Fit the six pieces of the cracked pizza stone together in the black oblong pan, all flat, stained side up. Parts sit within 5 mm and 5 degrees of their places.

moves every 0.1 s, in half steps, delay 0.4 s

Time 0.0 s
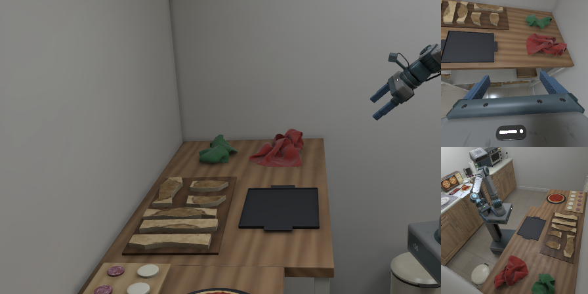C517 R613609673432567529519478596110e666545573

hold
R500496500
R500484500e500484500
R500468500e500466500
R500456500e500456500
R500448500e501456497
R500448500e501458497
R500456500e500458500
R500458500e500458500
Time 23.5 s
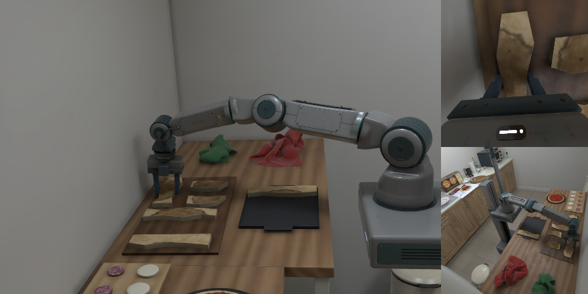C517 R443667673494599515599507491055e529597637

hold
R500486500
R504472499500498500500
R516460495500492500500
R534458489500484500500
R552464483498474501500
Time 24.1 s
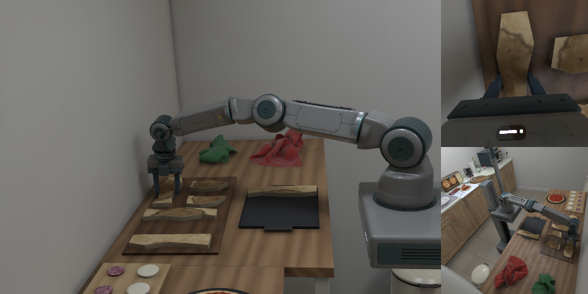C517 R443667673494599515599507491055e529597637

R568474477498468501500
R578480474500464500500
R581484472499462498500
R583488470497462500500
R583490470497462500500
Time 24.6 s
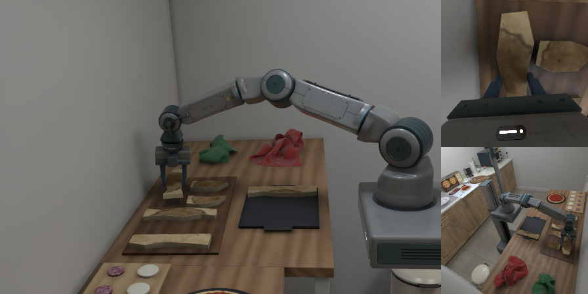C517 R449660671492599514600507503055e537580642

R583492470499462498500
R581492472499462498500
R581494472499462498500
R582494473499464498500
R581496472499464498500
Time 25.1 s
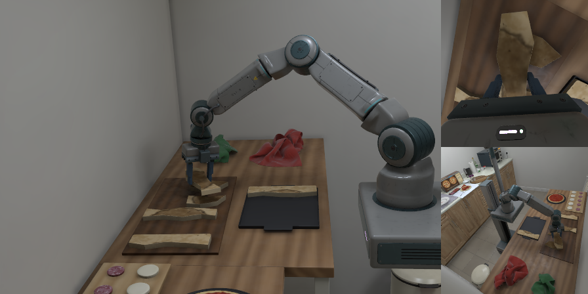C517 R471656664488599509593508536055e556559648

R581498472499462498500
R581500472499462498500
R580502473497462500500
R580504473497462500500
R582504473499462498500
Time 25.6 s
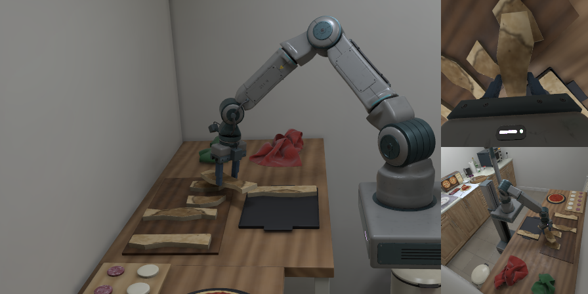C517 R495655656486599504572507569055e572547650

R582504473500462500500
R581506472500464500500
R578510474499464498500
R571514474499468498500
R556516481499474498500
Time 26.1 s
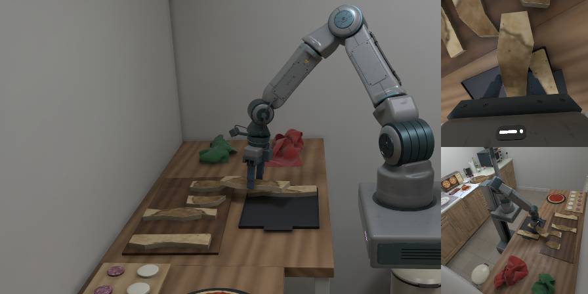C517 R516657648487599498543507590055e588540652

R539518486500482500500
R520516493500490500500
R506512498
R503506500
R500502500
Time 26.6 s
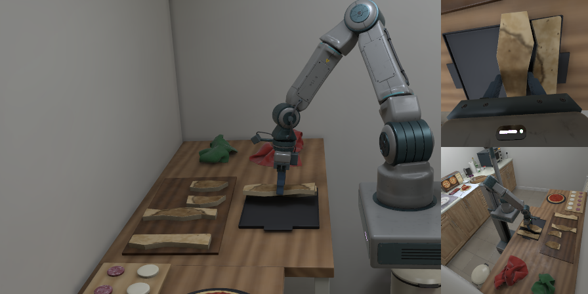C517 R534660642488599494516508598055e600537652

hold
hold
R500498500
hold
hold
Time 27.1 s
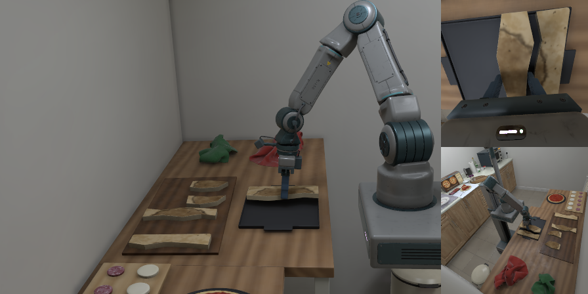C517 R536663642489599494513508599055e599538652

R498506501
R498514504503500500500
R498516504
R498512501
R496506501
R494502502
R496502501500500503500
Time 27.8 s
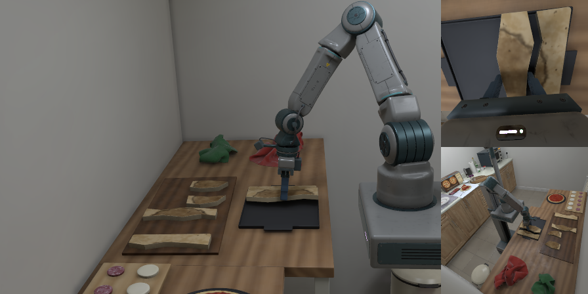C517 R536665642489599494513507599055e598539653

R499504498501500504500
R500506500501500504500
R500506500501500504500
hold
R500500500
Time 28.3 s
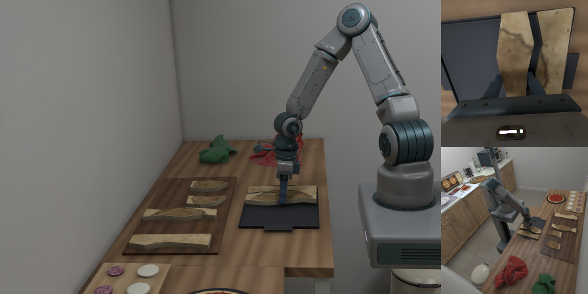C517 R535667642488599495513507599055e595540654

hold
hold
hold
R500502500500500500510
R500502500500500500505
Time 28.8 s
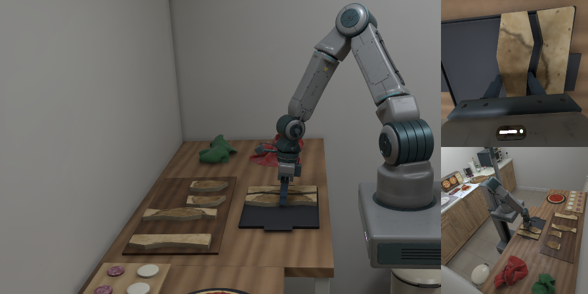C517 R535669642485599495513507599055e594540653

hold
hold
R500500500506500501500
R501498502518500497500
R500494500529500496500
R498492501535500494500
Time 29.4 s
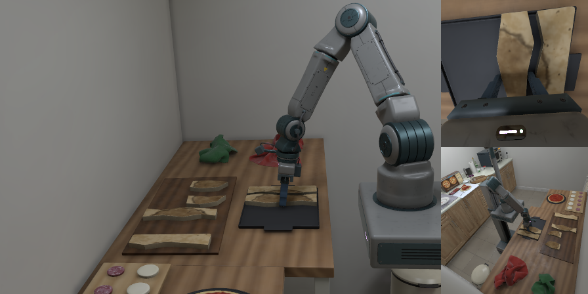C517 R535669642485599496513506599059e594540653

R499490506532500496503
R501492512523500498500
R504496515513502498500
R503498518
R502500519
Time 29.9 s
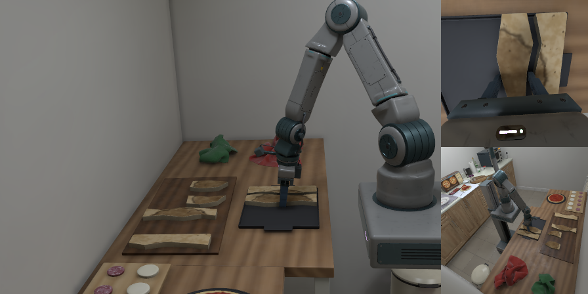C517 R535668643488598514513488598060e583533638

R503500518
R502500513
R502500509
hold
hold
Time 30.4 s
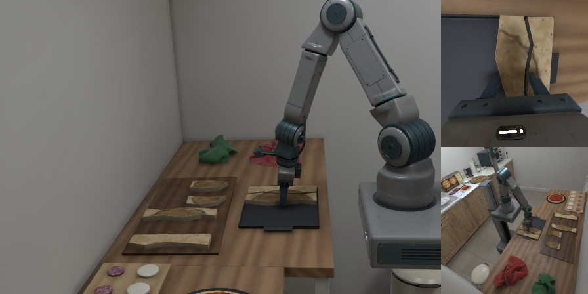C517 R535667646489596525513477596063e579532634

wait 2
R499490498501500502503
R496480498501500502509
R484470495500500503500
R468464494498502504504
R446462498496504508500
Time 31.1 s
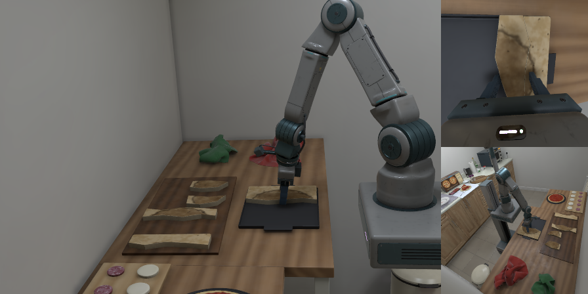C517 R535667648490596525513477596063e580532634

R424466499494504512500
R406474501492504516500
R394482502492506516500
R388490501492506519500
R388496501492506519500
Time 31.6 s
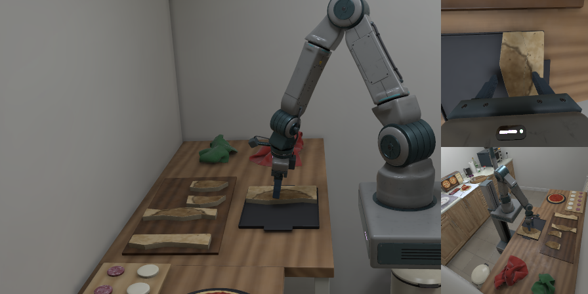C517 R531660647487596524515478596076e584529631

R388502501492506519500
R391508501492506519500
R398514501494506519500
R410518503495506516500
R430522500497504512500
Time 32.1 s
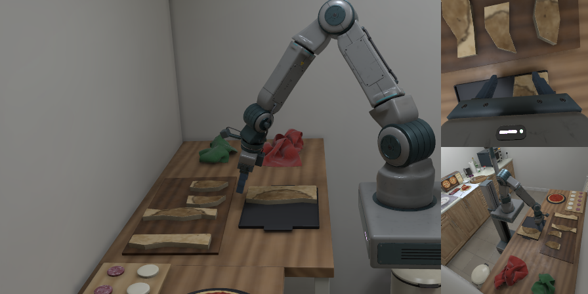C517 R501655647473595518523489597076e577535637

R452524503497504510500
R476518501
R492512499
hold
R500502500
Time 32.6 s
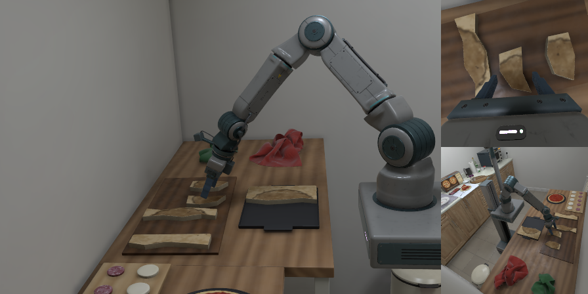C517 R477658647461591514529498596076e563545641

hold
hold
hold
R496514498501500502500
R493526498
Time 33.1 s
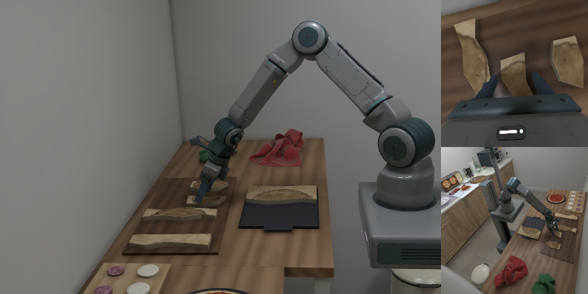C517 R473662647458590514530499595076e560548641

R496526498
R500518500
R500510500
R500506500
hold
hold
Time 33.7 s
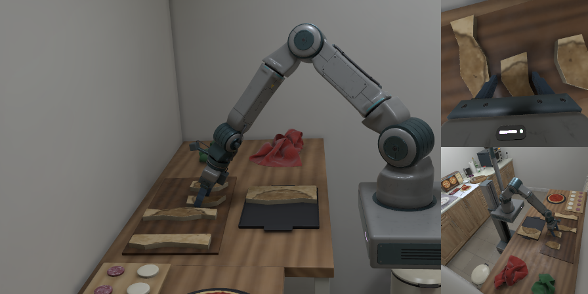C517 R471666647458590514530499595076e557549639

hold
R500500500500500500460
R500500500500500500460
R500500500500500500460
R500500500500500500490
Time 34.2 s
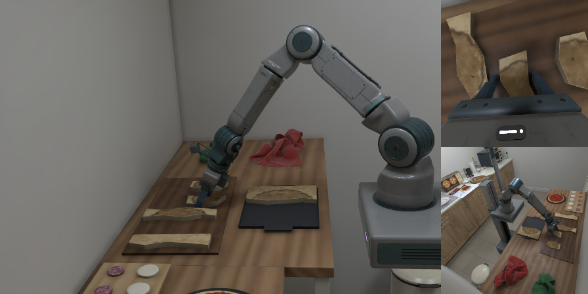C517 R472667647458589514530499595076e556550639

R500500500500500500490
R500500500500500500490
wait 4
R500486500
R504472499
R518462494
R533460488500502500500
R554464482500504500500
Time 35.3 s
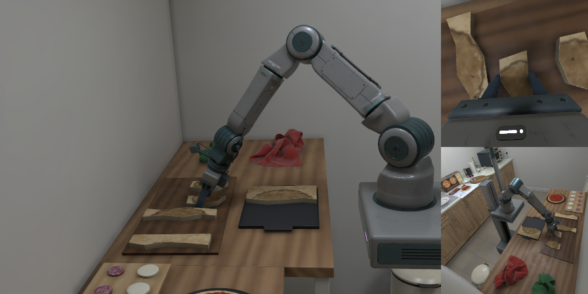C517 R472667647458589514530499595059e556550639

R574472475500504500500e540446460
R586482471500506500500e538444444
R590490467500506500500e531448432
R584498469500506497500
R578506474e531476482
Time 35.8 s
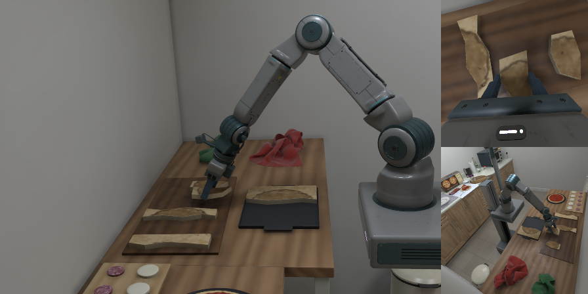C517 R479659645458589515531499595059e563542636

R573514478500504500500
R573520478500506500500
R566522475500506500500
R550524480
R532524489
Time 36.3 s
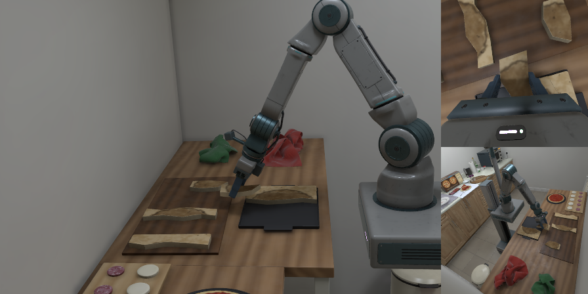C517 R501657637459590517535499593059e572530623

R515518496
R504510499
R500504497
R500502500
hold
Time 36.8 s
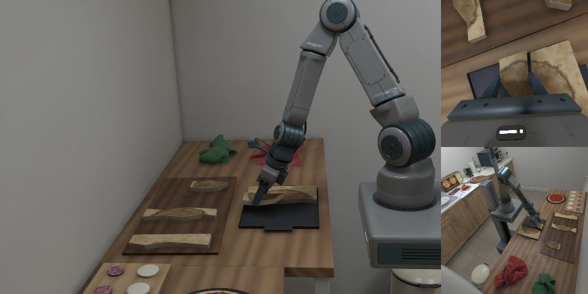C517 R516663632459590518539499592059e578532633

hold
hold
R499504498498502501500
R496508498
R497514500
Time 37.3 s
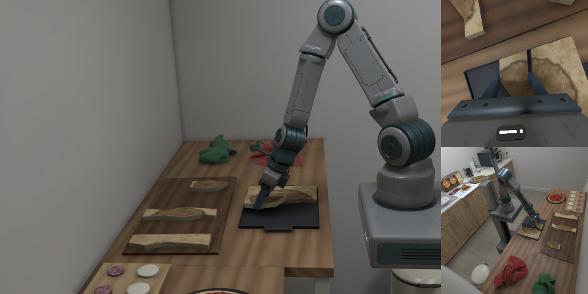C517 R516664632459590518539499592059e577533635

R500518500
R498514501
R496504501
R496502501
R500504500
R500504500
